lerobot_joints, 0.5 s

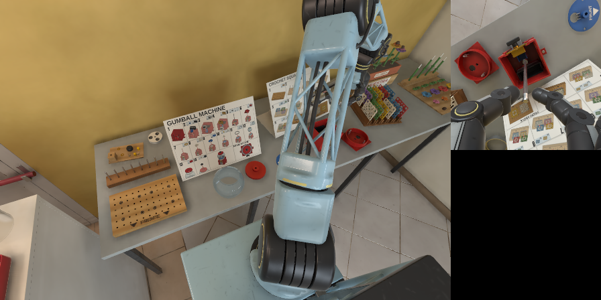R joints 31 44 -33 86 27 58 -132, 521 -592 259, 0 1 -100, 49 87 1, 17, tips 0 -21 176, 30 125 157, 0 19 178, -30 123 159. Torso joints 627. Base. Camera 8 175 921, 56 -23 -80, -38 -93 0
{"j1.pos": 30.8, "j2.pos": 44.4, "j3.pos": -33.3, "j4.pos": 86.0, "j5.pos": 27.2, "j6.pos": 58.2, "j7.pos": -131.8, "grip.pos": 11, "thumb_x.pos": 0.0, "thumb_y.pos": -21.3, "thumb_z.pos": 175.8, "index_x.pos": 30.3, "index_y.pos": 124.6, "index_z.pos": 157.0, "middle_x.pos": 0.0, "middle_y.pos": 19.5, "middle_z.pos": 177.7, "ring_x.pos": -30.3, "ring_y.pos": 122.5, "ring_z.pos": 159.0, "t1.pos": 627.4, "forward.pos": 0.0, "left.pos": 0.0, "turn_left.pos": 0.0}

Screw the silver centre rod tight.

{"j1.pos": 36.0, "j2.pos": 42.2, "j3.pos": -24.6, "j4.pos": 86.0, "j5.pos": 19.9, "j6.pos": 56.3, "j7.pos": -165.5, "grip.pos": 12, "thumb_x.pos": 0.0, "thumb_y.pos": -21.8, "thumb_z.pos": 175.7, "index_x.pos": 30.3, "index_y.pos": 124.2, "index_z.pos": 156.8, "middle_x.pos": 0.0, "middle_y.pos": 19.3, "middle_z.pos": 177.7, "ring_x.pos": -30.3, "ring_y.pos": 125.2, "ring_z.pos": 156.4, "t1.pos": 626.9, "forward.pos": 0.0, "left.pos": 0.0, "turn_left.pos": 0.0}
